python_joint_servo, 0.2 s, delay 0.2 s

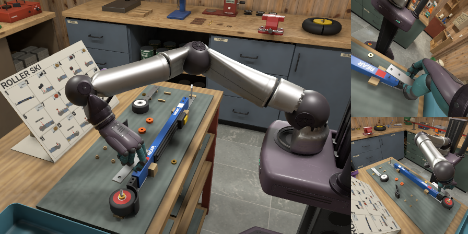R joints 5 74 80 61 -38 108 -116, 488 250 121, -1 0 -100, -100 9 1, 21, tips 16 28 124, 23 65 125, 6 64 125, -10 43 56, -22 42 51. Torso joints 680. Base. Camera 176 784 676, 27 -79 -55, -94 -33 1
arm.servo_j([0.088, 1.293, 1.402, 1.057, -0.671, 1.882, -2.021])
arm.gripper.move(0.021)
arm.move_thumb(0.016, 0.028, 0.124)
arm.move_index(0.023, 0.065, 0.125)
arm.move_middle(0.006, 0.064, 0.125)
arm.move_ring(-0.010, 0.043, 0.056)
arm.move_little(-0.022, 0.042, 0.051)
torso.move(0.680)
base.move(0.000, 0.000, 0.000)

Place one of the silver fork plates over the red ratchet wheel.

arm.servo_j([0.026, 1.285, 1.329, 1.036, -0.661, 1.873, -2.106])
arm.gripper.move(0.006)
arm.move_thumb(0.016, 0.042, 0.120)
arm.move_index(0.023, 0.059, 0.124)
arm.move_middle(0.006, 0.057, 0.122)
arm.move_ring(-0.010, 0.042, 0.056)
arm.move_little(-0.021, 0.042, 0.051)
